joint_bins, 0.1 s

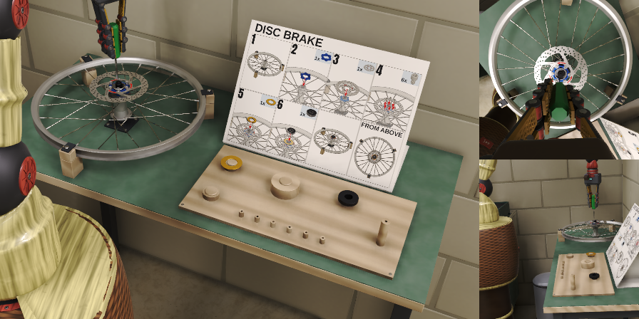R joints 1 22 26 77 0 55 -46, 677 -11 217, 0 0 -100, 71 -71 0, 21. Torso joints 251. Base. Camera -619 -385 969, 78 4 -63, 9 -99 4

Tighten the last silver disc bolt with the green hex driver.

128 127 128 129 128 128 84 23 128 128 128 128
